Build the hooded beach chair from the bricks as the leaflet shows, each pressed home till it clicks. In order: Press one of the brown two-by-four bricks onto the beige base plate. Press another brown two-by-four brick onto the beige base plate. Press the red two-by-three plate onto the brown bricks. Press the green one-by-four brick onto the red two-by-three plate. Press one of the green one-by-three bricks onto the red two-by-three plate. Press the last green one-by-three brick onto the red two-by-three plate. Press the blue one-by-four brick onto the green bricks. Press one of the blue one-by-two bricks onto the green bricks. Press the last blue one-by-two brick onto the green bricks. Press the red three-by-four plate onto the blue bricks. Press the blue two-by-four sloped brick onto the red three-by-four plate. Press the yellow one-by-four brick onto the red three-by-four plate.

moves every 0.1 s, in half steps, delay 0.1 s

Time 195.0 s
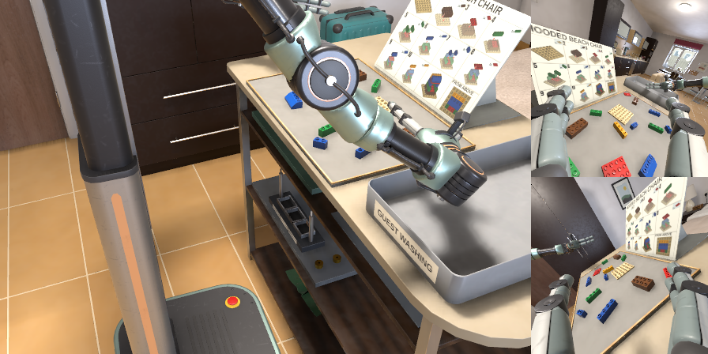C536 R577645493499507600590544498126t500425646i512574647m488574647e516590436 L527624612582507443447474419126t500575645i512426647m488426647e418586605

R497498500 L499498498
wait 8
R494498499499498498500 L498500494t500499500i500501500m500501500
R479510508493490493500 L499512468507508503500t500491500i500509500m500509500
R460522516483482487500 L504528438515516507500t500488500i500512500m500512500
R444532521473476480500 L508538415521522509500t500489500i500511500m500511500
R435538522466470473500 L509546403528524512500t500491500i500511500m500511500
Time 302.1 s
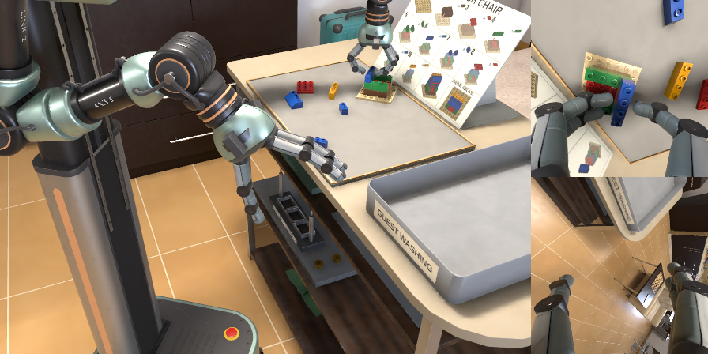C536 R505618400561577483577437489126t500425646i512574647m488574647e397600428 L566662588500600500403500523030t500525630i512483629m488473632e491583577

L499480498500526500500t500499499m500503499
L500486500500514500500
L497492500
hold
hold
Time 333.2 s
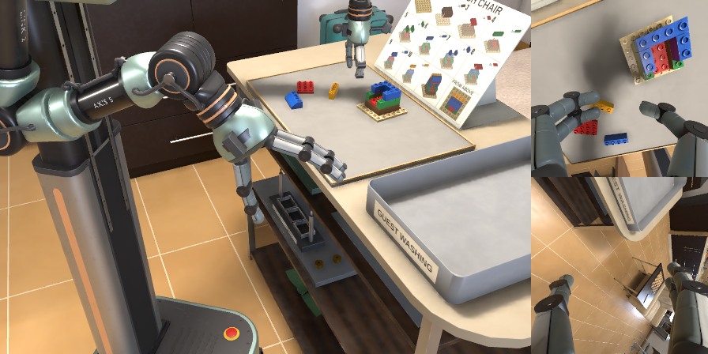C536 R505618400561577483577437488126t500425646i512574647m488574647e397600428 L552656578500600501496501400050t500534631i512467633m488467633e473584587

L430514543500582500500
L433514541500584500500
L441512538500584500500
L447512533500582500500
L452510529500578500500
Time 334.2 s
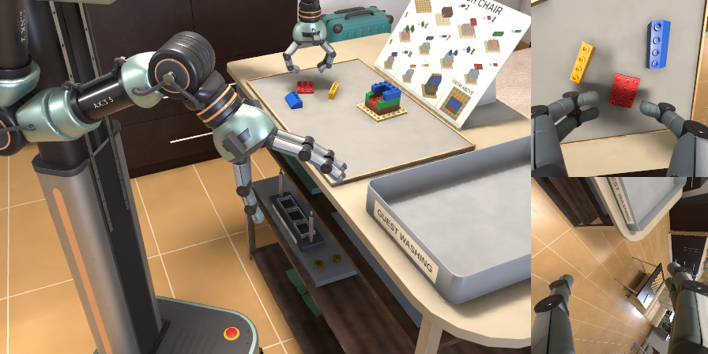C536 R505618400561577483577437489126t500425646i512574647m488574647e397600428 L523663596500600500400500492051t500534632i512467633m488467633e457562609

L494508502500512500500
L499502498
hold
L499498498500500500500
hold
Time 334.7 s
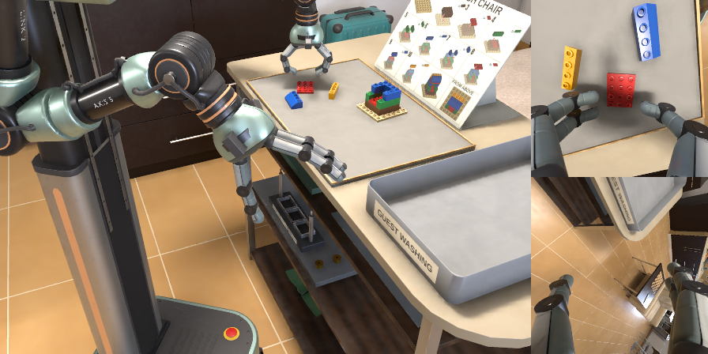C536 R505618400561577483577437488126t500425646i512574647m488574647e397600428 L522665597500600500400500505051t500534632i512467633m488467633e456563608

hold
L497512500
L497526500
L499534498
L499536498
L499528498
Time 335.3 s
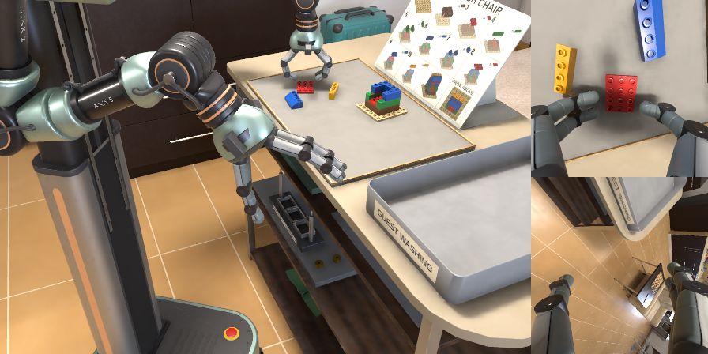C536 R505618400561577483577437488126t500425646i512574647m488574647e397600428 L522670597500600500400500505051t500534632i512467633m488467633e455570604

L499520498
L498512497
L499504498
L497500500
hold
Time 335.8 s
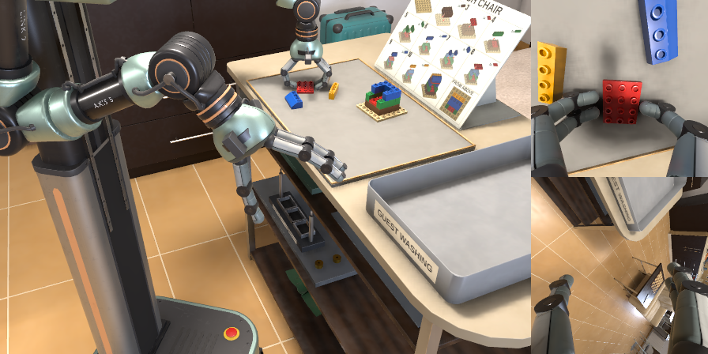C536 R505618400561577483577437488126t500425646i512574647m488574647e397600428 L522676597500600500400500505051t500534632i512467633m488467633e455575600

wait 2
Lt500492498i500508498m500508498
Lt500499499i500501500m500501500
Lt500497498i500502499m500502499
Lt500497499i500504499m500504499
Lt500502501i500498500m500498500
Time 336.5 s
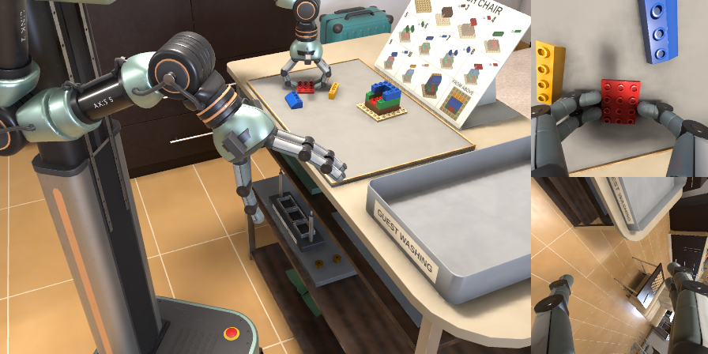C536 R505618400561577483577437488126t500425646i512574647m488574647e397600428 L522676597500600500400500505042t500530630i512471631m488471631e455575600

Lt500495498i500505498m500505498
Lt500497499i500502499m500502499
L499498498t500494498i500505498m500505498
Lt500494498
hold
L499492498
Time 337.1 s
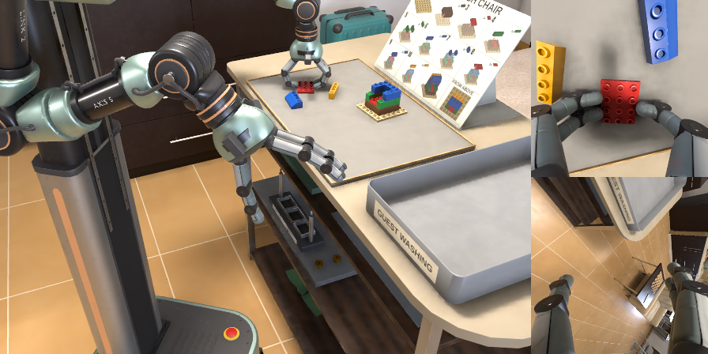C536 R505618400561577483577437488126t500425646i512574647m488574647e397600428 L522676597500600500400500505041t500529630i512472631m488472631e455575600

L499482498t500493497i500505498m500505498
L502470496
L510456490500498500500
L530452476500492500500t500491497i500506498m500506498
L555458460500486500500
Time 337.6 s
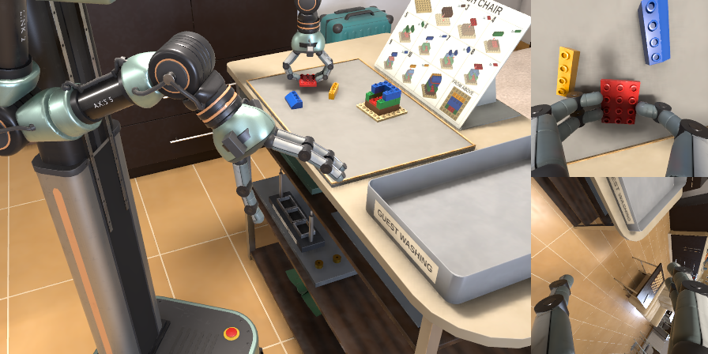C536 R505618400561577483577437489126t500425646i512574647m488574647e397600428 L524669596500600500400500503040t500529630i512472631m488472631e455570604

L576464448500482500500
L584464442500480500500
L589464439500478500500
L587468440500476500500
L584474439502474499500
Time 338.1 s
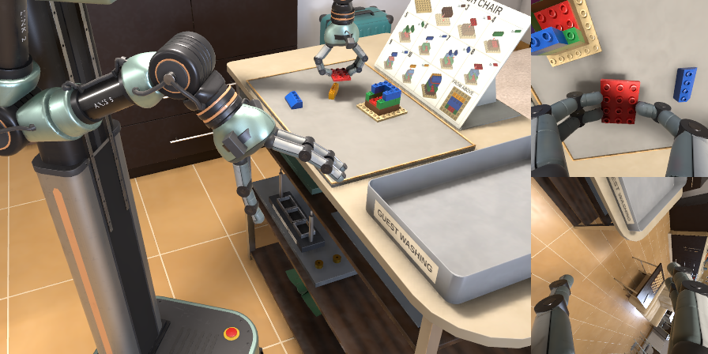C536 R505618400561577483577437488126t500425646i512574647m488574647e397600428 L546659581500600500401500485040t500529630i512472631m488472631e467581593

L581480442502472499500
L575486446500474500500
L563490454500478500500
L552494463502480499500
L539498472502482499500
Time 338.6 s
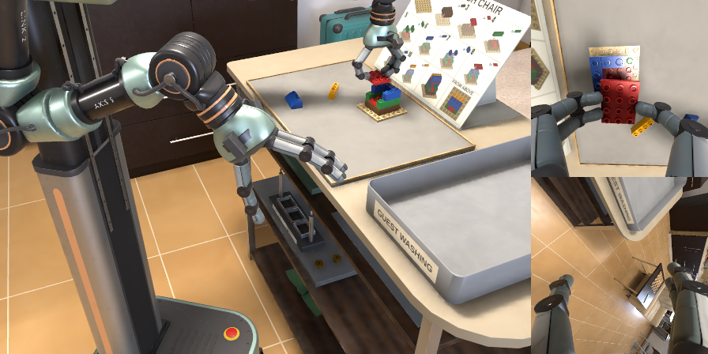C536 R505618400561577483577437488126t500425646i512574647m488574647e397600428 L567655567499600500408499462040t500529630i512472631m488472631e487588572

L526504481500488497500
L512508489500494497500
L504508495
hold
L499498498500500500500
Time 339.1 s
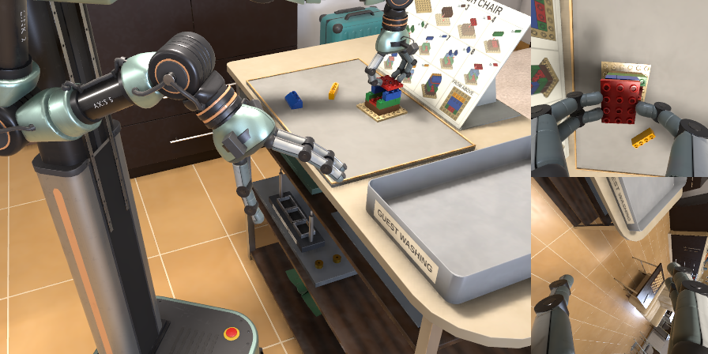C536 R505618400561577483577437488126t500425646i512574647m488574647e397600428 L573657563500600500411500454040t500529630i512472631m488472631e493587564

hold
hold
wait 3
L494500502500502500500
L491502501
L493504500
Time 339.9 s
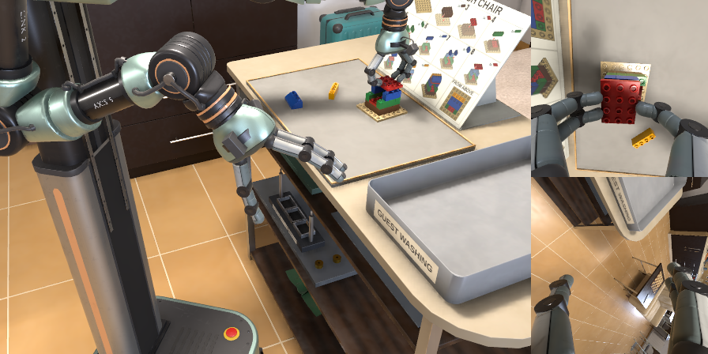C536 R505618400561577483577437488126t500425646i512574647m488574647e397600428 L572658563500600500411500455040t500529630i512472631m488472631e493587564

L497504500
L499504498
L499502498
L497504500
L497510500
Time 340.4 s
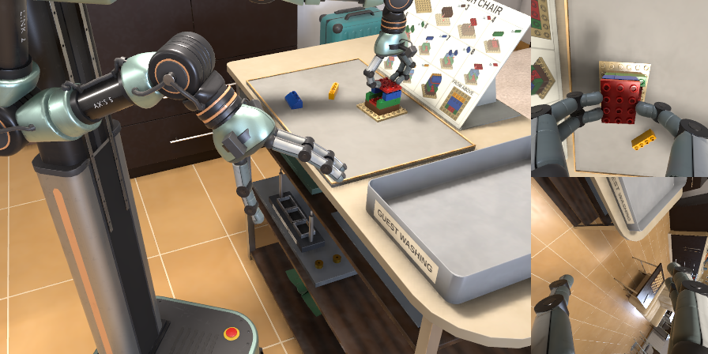C536 R505618400561577483577437488126t500425646i512574647m488574647e397600428 L572659563500600500411500455040t500529630i512472631m488472631e493588564

hold
hold
L497504500
L497498500
hold
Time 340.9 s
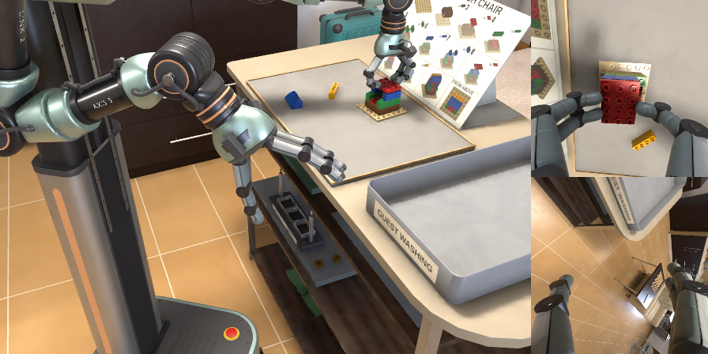C536 R505618400561577483577437488126t500425646i512574647m488574647e397600428 L572659563500600500411500455040t500529630i512471630m488471630e493588564

hold
hold
hold
L497496500t500493497i500505499m500505499
Lt500498499i500502500m500502500
Lt500501500i500499500m500499500
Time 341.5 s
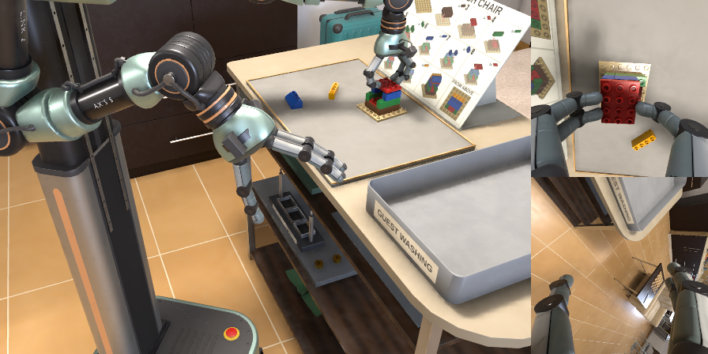C536 R505618400561577483577437488126t500425646i512574647m488574647e397600428 L572659563500600500411500455040t500529630i512471631m488471631e493588564

L499494498t500503500i500498500m500498500
L499486498t500504500i500496501m500496501
L497478500t500505502i500496502m500496502
L497482500
Lt500502501i500498501m500498501
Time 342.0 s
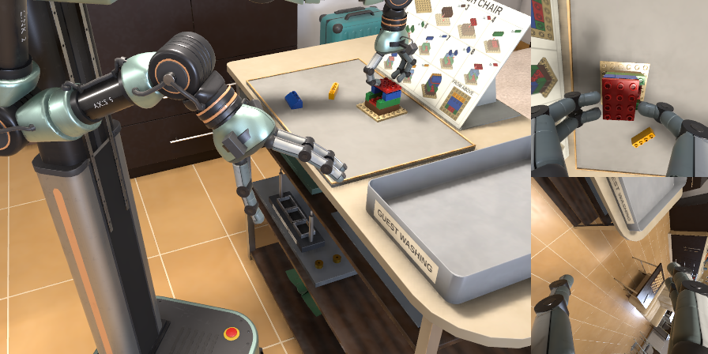C536 R505618400561577483577437488126t500425646i512574647m488574647e397600428 L572657563500600500411500455047t500532630i512468631m488468632e493588565

hold
hold
Lt500491498i500508498m500508498
L500498500t500488498i500512498m500512498
L501498502
L501498502t500489499i500512499m500512499
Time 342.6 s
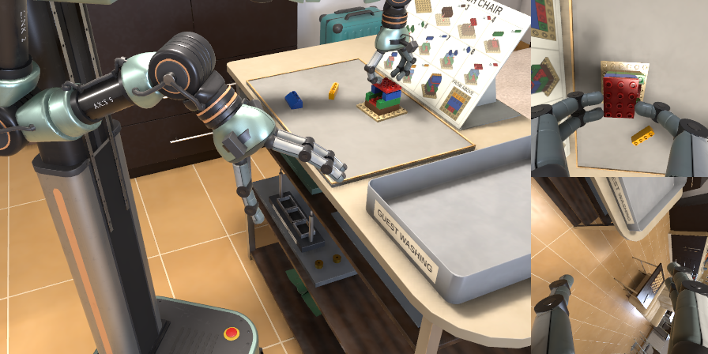C536 R505618400561577483577437488126t500425646i512574647m488574647e397600428 L572656564500600500411500455034t500526630i512474631m488474631e493587565

L501498502t500500499i500501499m500501499
Lt500498499i500501499m500501499
L500498500t500498500i500505500m500505500
L500500500t500498500i500504500m500504500
L500500500t500497501i500504501m500504501
